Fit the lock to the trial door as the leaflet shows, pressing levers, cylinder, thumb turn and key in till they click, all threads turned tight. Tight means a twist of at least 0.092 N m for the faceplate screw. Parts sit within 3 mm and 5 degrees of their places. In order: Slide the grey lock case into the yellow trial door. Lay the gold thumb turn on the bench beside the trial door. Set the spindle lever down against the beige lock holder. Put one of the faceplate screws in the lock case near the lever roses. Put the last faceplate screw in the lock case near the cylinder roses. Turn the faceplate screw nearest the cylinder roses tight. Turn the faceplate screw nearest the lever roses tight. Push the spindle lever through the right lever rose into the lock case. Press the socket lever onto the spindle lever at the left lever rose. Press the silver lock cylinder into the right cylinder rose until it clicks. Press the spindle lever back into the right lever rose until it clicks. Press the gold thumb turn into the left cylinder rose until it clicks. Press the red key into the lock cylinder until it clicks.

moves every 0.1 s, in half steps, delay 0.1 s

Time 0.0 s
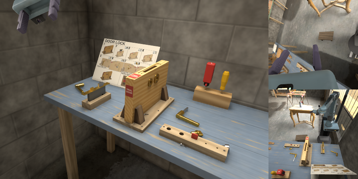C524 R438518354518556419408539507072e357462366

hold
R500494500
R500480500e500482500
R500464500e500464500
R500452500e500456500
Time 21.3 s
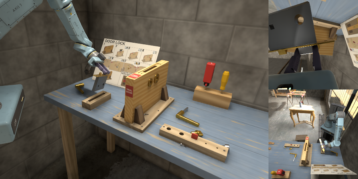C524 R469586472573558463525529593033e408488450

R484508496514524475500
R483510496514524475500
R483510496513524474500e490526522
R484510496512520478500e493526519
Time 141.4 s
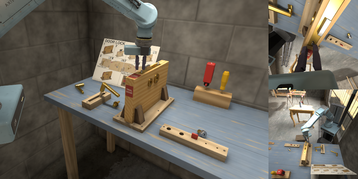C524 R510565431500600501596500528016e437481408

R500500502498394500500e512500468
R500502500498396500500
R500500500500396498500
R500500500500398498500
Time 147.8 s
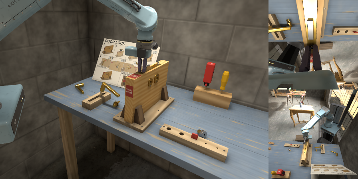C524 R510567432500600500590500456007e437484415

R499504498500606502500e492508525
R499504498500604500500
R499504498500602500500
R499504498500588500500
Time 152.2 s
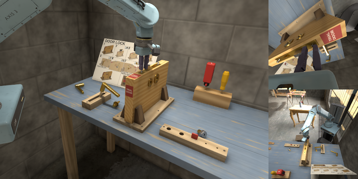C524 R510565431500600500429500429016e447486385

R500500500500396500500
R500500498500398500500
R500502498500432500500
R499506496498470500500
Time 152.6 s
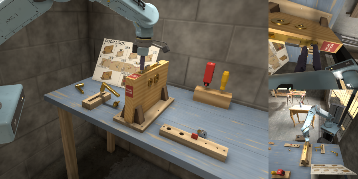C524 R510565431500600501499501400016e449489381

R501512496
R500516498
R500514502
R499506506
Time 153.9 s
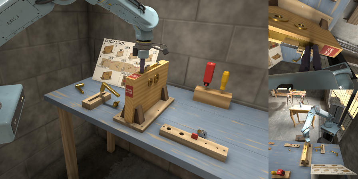C524 R510568431500600499502499400008e450490382

R498500501502536500500e500500498
R498500501500578500500
R498500501500600500500
R497500503500602500500
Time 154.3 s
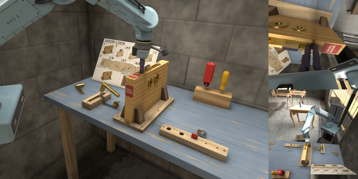C524 R509568431500600500464500407007e449489383

R497500503500602500500
R497500503500604500500
R497500503500606500500e492492517
R499500504500604500500
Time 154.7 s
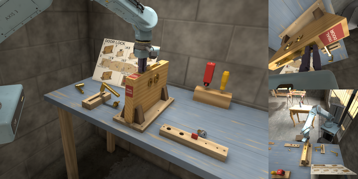C524 R509568432500600500413500450007e447486387

R499500504500604500500
R500500502500604500500
R500500502500604500500
R501500502500604500500
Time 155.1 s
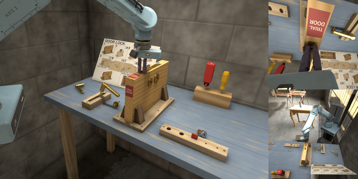C524 R509568433500600500407500536007e444484392

R501502502500602502500
R502502500500604502500
R502502500500606502500
R502502500500604502500
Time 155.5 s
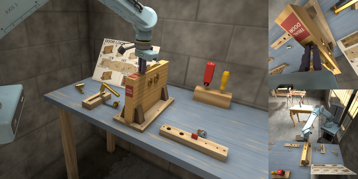C524 R509568433500600500459500591007e442483399

R502502500500602502500e493498519
R502502499500604500500
R500502498500604502500
R500502498500604502500
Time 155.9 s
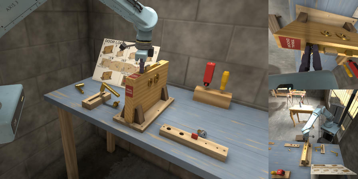C524 R510568433501600500535500594007e441483404

R501502496501606502500
R501502496500604502500
R501502496500604502500
R499502496500604500500
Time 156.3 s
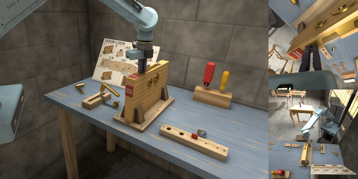C524 R511568433500600500591500541007e439483410

R499502496500604500500
R499502496500606502500
R499502496500604502500
R499502496500602500500e492506523
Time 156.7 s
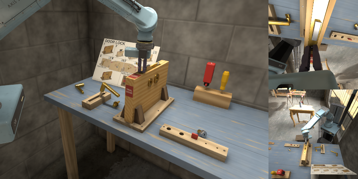C524 R511568432500600500596500473007e437484415

R497504497500602500500
R497504497500604500500
R497504497500604502500
R497504497500602502500
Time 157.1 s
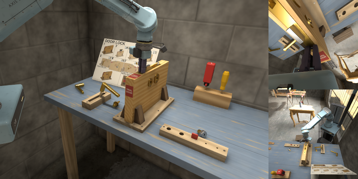C524 R510568432500600500541500409007e434486423

R499504498500568500500
R500504498500528500500
hold
hold
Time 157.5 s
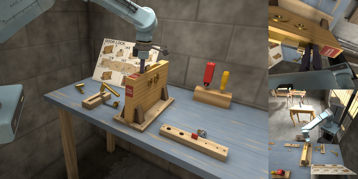C524 R510568432500600500501500400008e433488426

R500502498500498500510
R500502498500498500508
hold
hold
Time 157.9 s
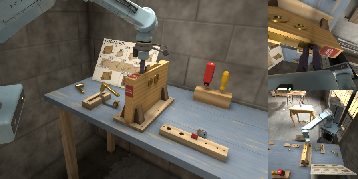C524 R510568431500600500501500400016e433488425

R500496500
R500486500
R500482500500486500500
R500488500500444500500
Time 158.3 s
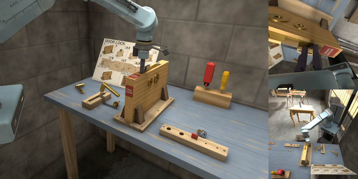C524 R510566431500600500503500400016e433487425

R502496500500410498500
R500500500500398498500
R500500500500396498500
R500500500500396500500
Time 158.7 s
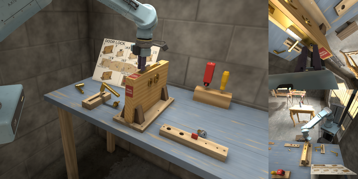C524 R510566431500600500563500422016e434484418

R500498500500396500500
R500500500500396500500e511492464
R500500500500396500500
R500500500500396498500
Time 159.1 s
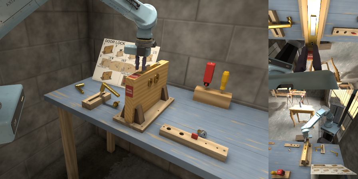C524 R510566431500600500599500490016e437482411

R500500502500396498500
R500500500500396500500
R500500500500396500500
R500500500500396500500
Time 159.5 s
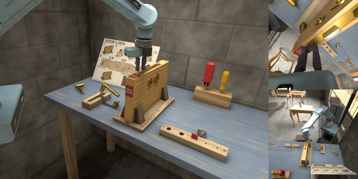C524 R510566431500600500577500563016e439482405

R500498502500396498500
R500500500500396498500
R500500500500398500500
R500500500498398500500
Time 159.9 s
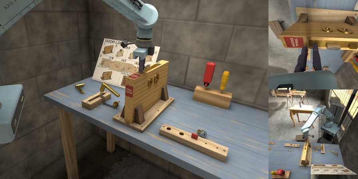C524 R510566431500600501520499598016e440482401

R500500500500396498500e512506470
R500500500500396498500
R500500500500396500500
R500500502500396500500
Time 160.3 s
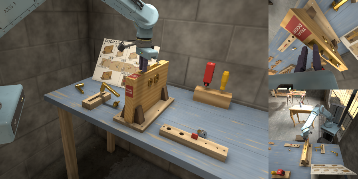C524 R510566431500600500445500583016e443483395

R500500500500396498500
R500500498500396498500
R500500500500396500500
R500500502500396500500
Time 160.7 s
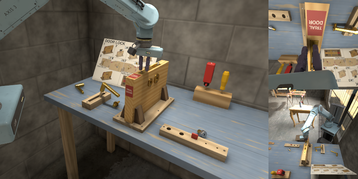C524 R510566431500600500401500511016e445485389

R500500500500396500500
R500500500500396500500
R500500500500396498500e513510474
R500500500500396498500
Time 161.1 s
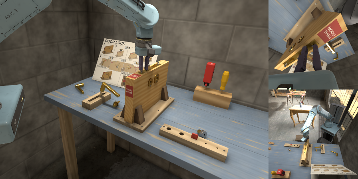C524 R510566431500600500416499445016e447486386

R500500498500396500500
R500500500500396500500
R500500500500412500500
R499504496500452500500
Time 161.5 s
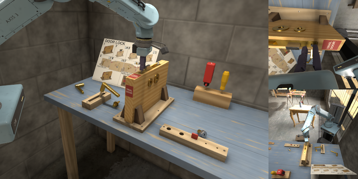C524 R510566431500600500480500402016e449488382

R499510494500484500500
R501514496
R500514502
R501508506
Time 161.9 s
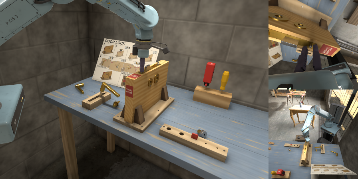C524 R510568430500600500502500400016e450490381

R501502506
R499500504
hold
R500500502500500500484
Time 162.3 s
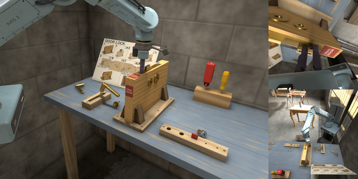C524 R510568431500600500502500400016e450490381

hold
hold
hold
hold
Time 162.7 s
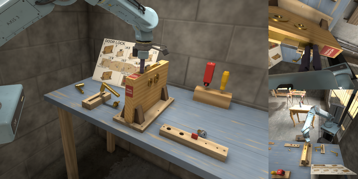C524 R510568431500600500502500400008e450490381

hold
R500500502500516500500
R498500501502556500500
R498500501502590500500
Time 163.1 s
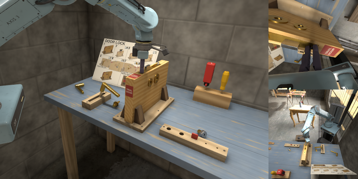C524 R510568431500600500483500401007e450489382

R498500501500604500500e493492513
R497500503500604500500
R497500503500604500500
R497500503500604500500
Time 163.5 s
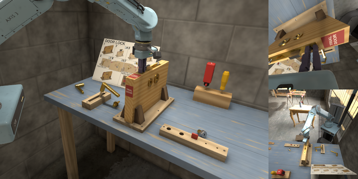C524 R509568432500600500418500442007e448487385

R497500503500604500500
R499500504500604500500
R500500502500602502500
R500500502500604502500
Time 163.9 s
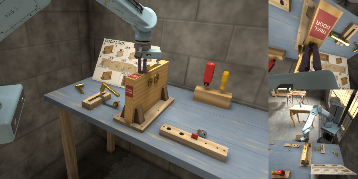C524 R509568432500600500400500507007e446485389

R500500502500604500500
R500500502500604500500
R500500502500604502500e493498521
R500500500500604502500
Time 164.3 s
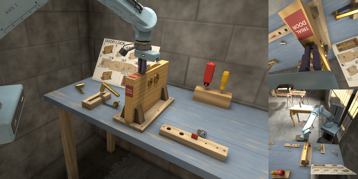C524 R509568433501600500442500581008e443484396

R500500500500604502500
R500500500500606502500
R500500500500604502500
R500500498500604502500
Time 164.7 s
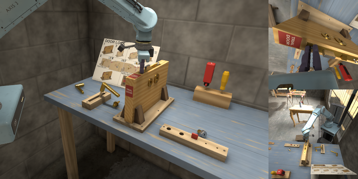C524 R510568433501600500516500599007e441483402

R500500498500604502500
R500502498501606502500
R500502498501604502500
R499502498500604502500e495502521
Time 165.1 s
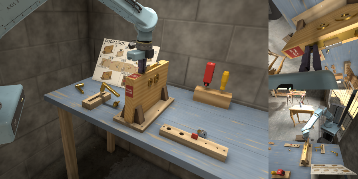C524 R510568433501600500576499566007e440483406

R499502496500604502500
R499502496501604502500
R499502496500604502500
R499502498500604502500
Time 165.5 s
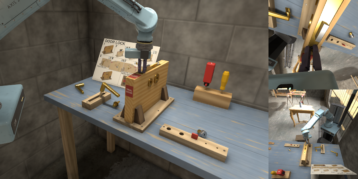C524 R511568432500600500599500484007e437484413

R497502497500604502500
R497502497500604500500
R497502497500604500500
R497502497500604502500
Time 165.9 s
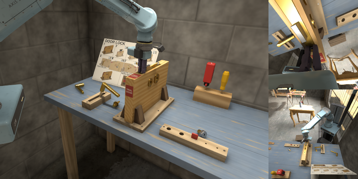C524 R510568432500600500559500419007e435486420

R496502499500606502500
R498502500500588500500
R500502500500548500500
hold
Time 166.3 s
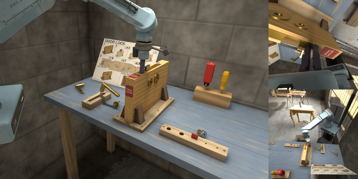C524 R510568432500600500502500400007e433488426

hold
R500502500500498500510
R500502500500498500508
hold
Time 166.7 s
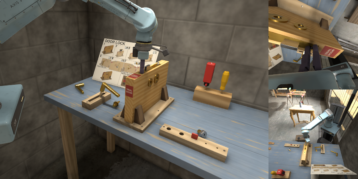C524 R510568432500600499501499400016e433488426

hold
hold
R500494500
R500486498500498500500
R500484498500464500500
